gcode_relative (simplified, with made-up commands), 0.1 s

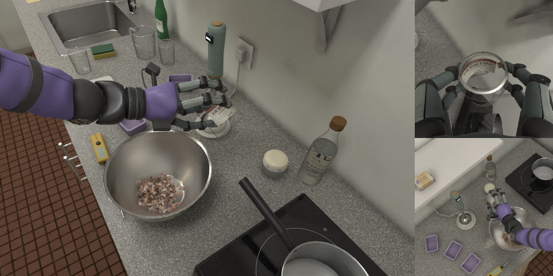R 547 496 1067, 92 28 -29, 36 -27 89, 57, tips 19 -37 146, 18 37 146, -18 40 146, -18 -40 146. Camera 518 82 1432, 3 67 -75, 100 -2 2

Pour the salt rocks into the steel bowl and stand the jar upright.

G91 G1 X6.4 Y4.4 Z-2.0 A5.7 B3.8 C-4.2 S43.0
